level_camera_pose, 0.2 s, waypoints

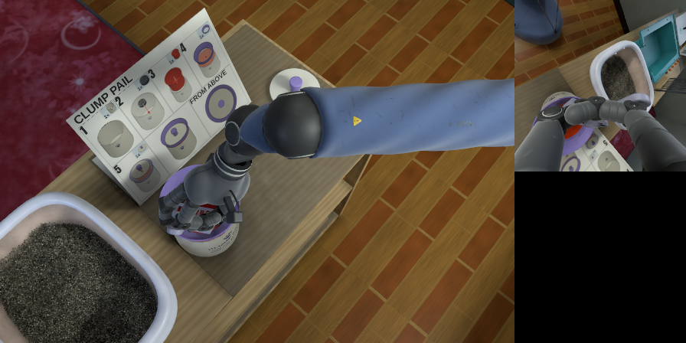R -122 851 260, -43 85 -30, -85 -49 -19, 0, tips 0 -3 165, 15 -26 119, -15 32 178. Base. Camera 1173, 0 92 40, 100 0 0
R470713315457585470415451481000t500500500i500500500m500500500 B500500500

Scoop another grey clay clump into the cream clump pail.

R467704312457584468416450480000t500506497m500483495
